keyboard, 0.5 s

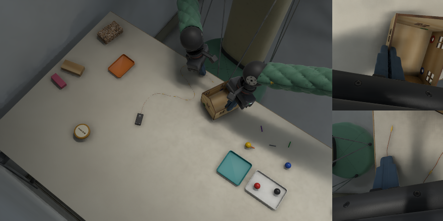R 157 1300 765, 28 95 -13, -42 0 -91, 0. L 246 1253 585, -29 94 -15, -48 0 88, 2. Camera 2114, 0 91 41, 100 0 0

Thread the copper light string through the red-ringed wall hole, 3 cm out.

R> a14 r20 s13 k2 e6 l3 L> x2
